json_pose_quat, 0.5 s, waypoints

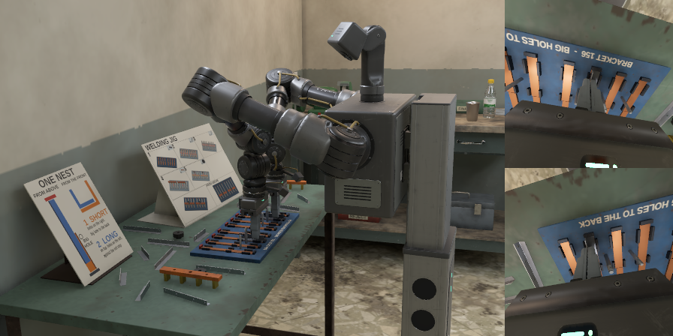R 383 -126 32, 0 0 -100, -6 100 0, 0. L 371 72 32, 0 0 -100, -5 100 0, 0. Base. Camera -287 1607 655, 38 -89 -24, -92 -39 -3
{"right": {"position": [0.383, -0.126, 0.032], "rotation": [0.001, -0.030, 1.000, 0.000], "gripper": 0.000}, "left": {"position": [0.371, 0.072, 0.032], "rotation": [0.001, -0.025, 1.000, 0.002], "gripper": 0.000}, "base": [0.000, 0.000, 0.000]}

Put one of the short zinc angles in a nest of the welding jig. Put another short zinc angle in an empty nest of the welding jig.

{"right": {"position": [0.384, -0.126, 0.036], "gripper": 0.016}, "left": {"position": [0.371, 0.072, 0.035], "gripper": 0.016}}
